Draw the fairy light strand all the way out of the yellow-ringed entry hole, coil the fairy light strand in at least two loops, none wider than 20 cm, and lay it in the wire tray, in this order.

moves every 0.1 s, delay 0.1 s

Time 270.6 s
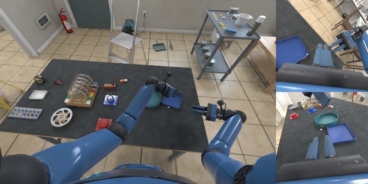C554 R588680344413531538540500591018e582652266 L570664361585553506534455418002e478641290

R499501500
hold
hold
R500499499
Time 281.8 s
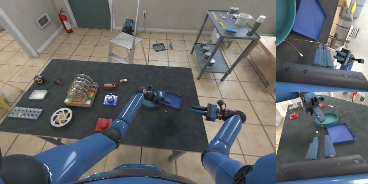C554 R588680344413531538540500591018e582652266 L556686361585553506553415501002e470646286

hold
hold
hold
hold
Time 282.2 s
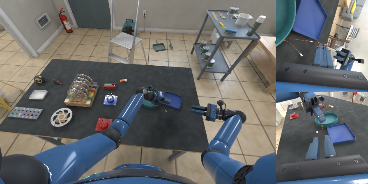C554 R588680344413531538540500591018e582652266 L556686361585553506553415501002e470646286

hold
hold
hold
hold
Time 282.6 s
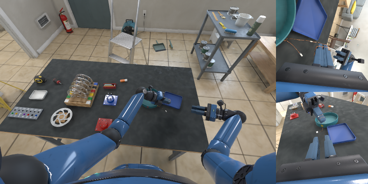C554 R588680344413531538540500591018e582652266 L556686361585553506553415501002e470646286

hold
hold
hold
hold
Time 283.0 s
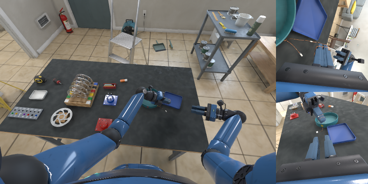C554 R588680344413531538540500591018e582652266 L556686361585553506553415501002e470646286

hold
hold
hold
hold
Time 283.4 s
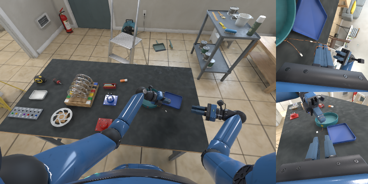C554 R588680344413531538540500591018e582652266 L556686361585553506553415501002e470646286

hold
hold
hold
hold
